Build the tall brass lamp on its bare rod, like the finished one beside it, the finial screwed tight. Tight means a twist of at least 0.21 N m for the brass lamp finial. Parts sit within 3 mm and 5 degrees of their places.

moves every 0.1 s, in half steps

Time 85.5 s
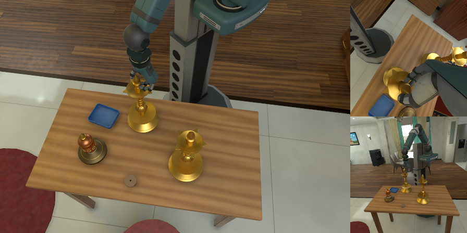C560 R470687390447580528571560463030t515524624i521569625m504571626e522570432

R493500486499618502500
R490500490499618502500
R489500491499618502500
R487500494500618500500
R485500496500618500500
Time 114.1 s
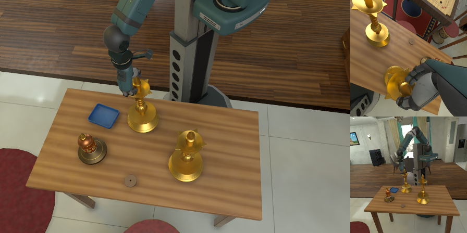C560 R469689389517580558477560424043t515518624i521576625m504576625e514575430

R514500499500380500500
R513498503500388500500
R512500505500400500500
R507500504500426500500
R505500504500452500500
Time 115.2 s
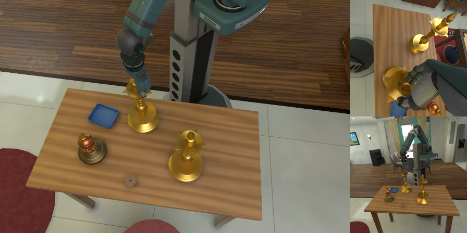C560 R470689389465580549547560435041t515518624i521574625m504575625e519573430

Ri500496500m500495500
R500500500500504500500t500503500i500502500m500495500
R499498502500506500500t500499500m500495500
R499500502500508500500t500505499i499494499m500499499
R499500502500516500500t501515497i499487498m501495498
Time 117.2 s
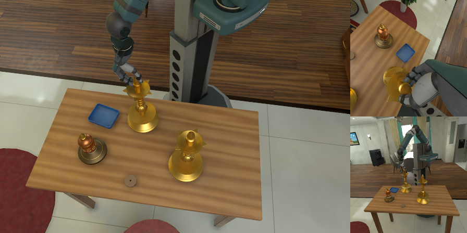C560 R468689390553580473428560535029t513525624i523568625m504571625e515570438

R507498511501590498500t507524492i497484495
R508498509501580498500
R506498508501568498500
R508498506503558497500t510524493
R506498505503550497500
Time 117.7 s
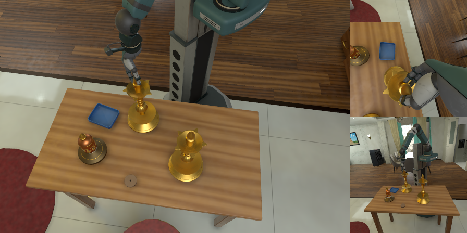C560 R468689390525580445466560572030t510525623i522568625m504571625e518567440

R506498505503544497500
R507498504501542498500t513525493m500490497
R507498504501542498500
R507498504501542498500
R509498502501542498500t511524492i498485495
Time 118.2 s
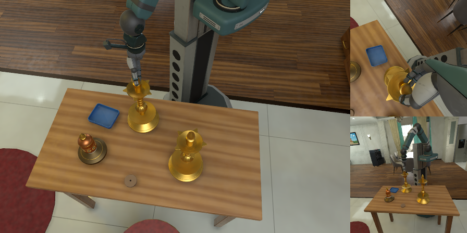C560 R468689391503579439495561579029t514525624i522568625m504571625e520566440

R509498502501538498500
R512496502501530498500t502519494
R510496500501516498500t495512497m501489497
R508498496t492506498i499493498m501493498
R507498495500500500500t491498501i500499500m501497499
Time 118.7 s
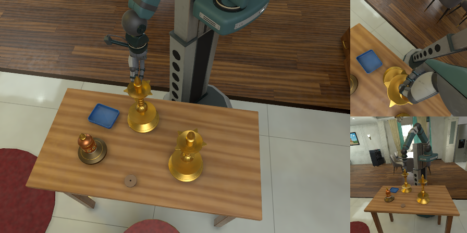C560 R468689392491580441513560579005t526542619i521558622m504567624e521566439

Rt491492502i500503501m500500499
Rt492490503i500505502m500501500
R505500494t492487504i500508502m500503500
Rt491481504i500511502m500507501
Rt491479504i500513501m500508501
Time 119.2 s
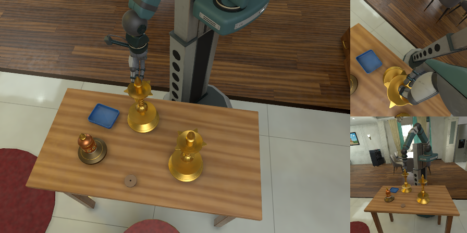C560 R469689392490580441513560579015t524537621i521566625m504570624e521566439

Rt490478504i500510501m500506501
Rt490485501
Rt495494500
Rt499500500m500501500
Rt501503500
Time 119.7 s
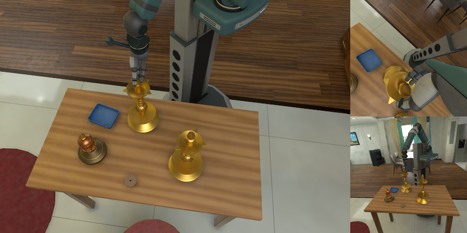C560 R469689391491580441512560579045t514515624i521576625m504576625e521566439

R500500500
hold
hold
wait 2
R500500500500496500500
R498500499500488500500
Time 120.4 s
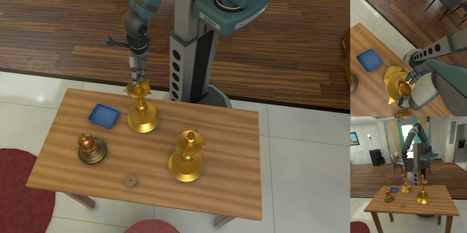C560 R469689391491580440512560579044t514517624i521576625m504576625e521566439

R496498499500476500500
R494498501500456500500
R493500499500444500500
R493500499500450500500
R496500499500464500500
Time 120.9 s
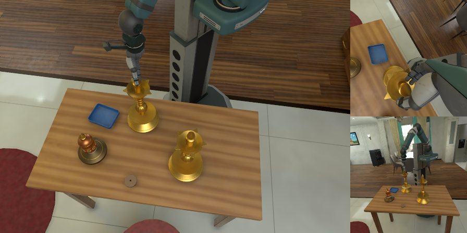C560 R469689391513580441483560578044t514517624i521576625m504576625e519567439

R498500499500482500500
R500500500500494500500
hold
hold
Rt501506500i500495500m500494500
Rt501510500m500490500
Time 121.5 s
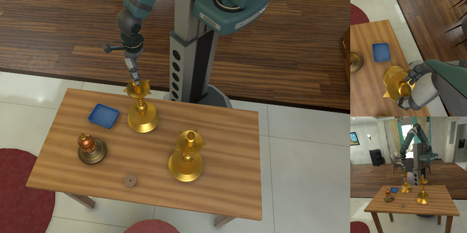C560 R469689391518580443477560576042t515518624i521575626m504575625e519567439

R501500498500502500500t500505500i500495500m500495500
R501500498500504500500t500499500i500494500m500495500
R501500498500504500500t500505499i500496499m500497499
R503500500500506500500t501517496i500490497m500494498
R503500500500512500500t503528491i499484495m500490496
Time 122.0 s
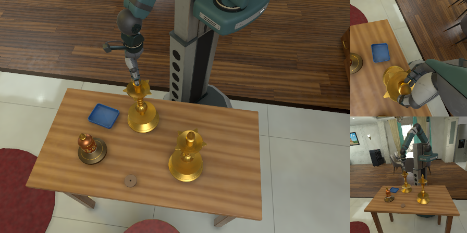C560 R469689391517580442479560577033t515522624i521570625m504570626e519567439

R503500500500520500500t503527492
R504500501500528500500t503528491i499483495m500488496
R506500502500534500500
R507498501500536500500t506528491
R507498501500536500500
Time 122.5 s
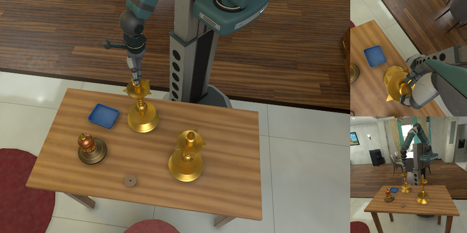C560 R468689391504580440496560580030t511524624i522569625m504571625e520566439

R507498501500532500500
R507498501500526500500t510527492
R506498502500516500500t512526492m501486495
R506498502500508500500
hold
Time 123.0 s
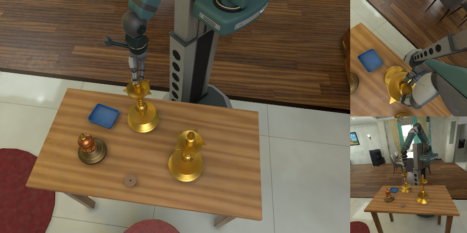C560 R468689391491580440512560579030t511526624i524569625m504573626e521566439

Rt512525492
Rt509519495i497488497m500489497
Rt503507499i499496499m500496499
Rt499499500i500501500m500501500
Rt499497500i500503500m500503500
Rt499495500i500505500m500506500
Rt501482500i500517500m500516500
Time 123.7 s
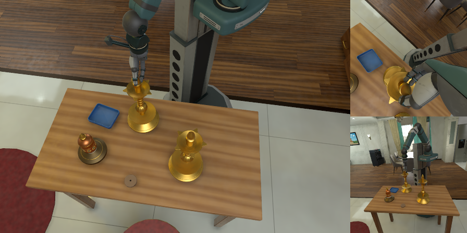C560 R469688391491580441512560579037t511522624i524572625m504576626e521566439

Rt503478500i498520500
Rt503485500i498514500
Rt502495500i498505500
Rt501501500i499500500
Rt501501500
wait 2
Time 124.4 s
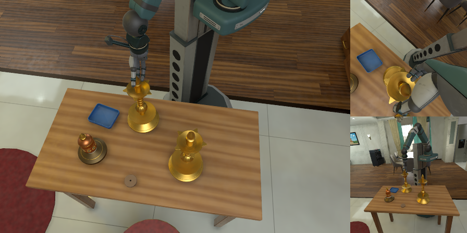C560 R469688391491580441512560579070t515504624i522589626m504589626e521566439

R500492500
R500480500
R502460501
R505444504
R512432510
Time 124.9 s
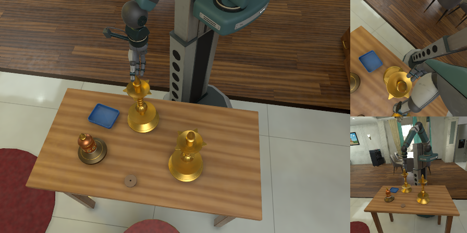C560 R470679392491580441513560579070t515504624i522589626m504589626e525563442

R520426517
R531424528
R540428536
R542440537
R539456535
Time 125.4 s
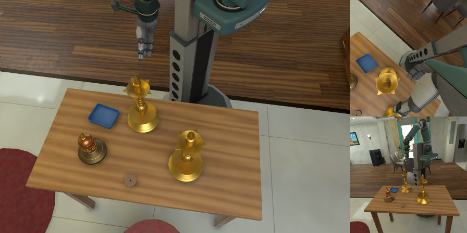C560 R479662399490580440512561579070t515504624i522589626m504589626e539554454

R528472526
R519484518
hold
R502498501
hold
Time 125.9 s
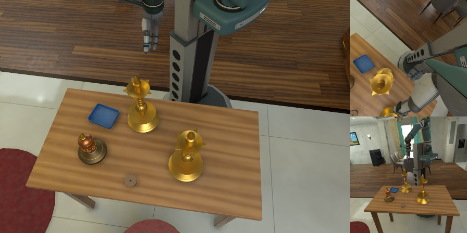C560 R482659403491580441512560579070t515504624i522589626m504589626e544552459

R500500500500502500500
hold
R500500500500500500500
hold
hold
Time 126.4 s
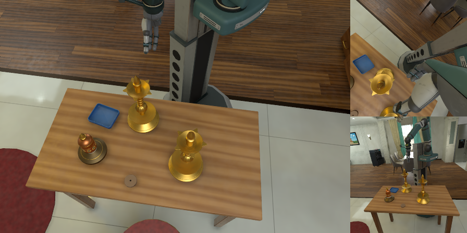C560 R482659403490580441513560579070t515504624i522589626m504589626e544552459

hold
hold
hold
hold
hold
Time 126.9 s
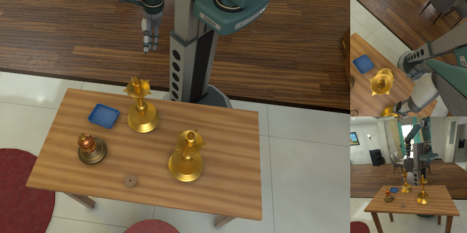C560 R482659403490580441513560579070t515504624i522589626m504589626e544552459

done
